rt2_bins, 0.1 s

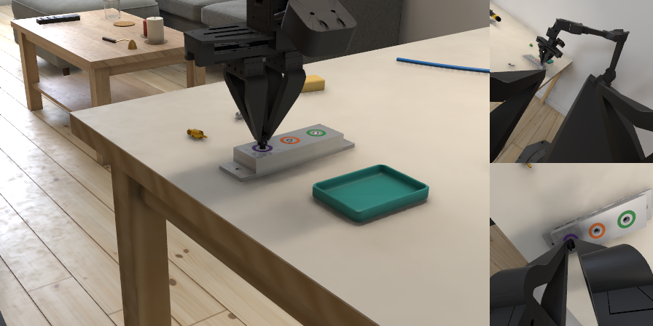R 461 -156 40, 0 0 -100, 100 -5 0, 8. L 241 154 225, 33 -93 -12, -89 -35 29, 66. Camera 132 -674 275, 47 79 -40, 86 -51 0

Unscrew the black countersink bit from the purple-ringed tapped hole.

0 128 128 128 128 128 172 255 128 128 128 128 128 128 0
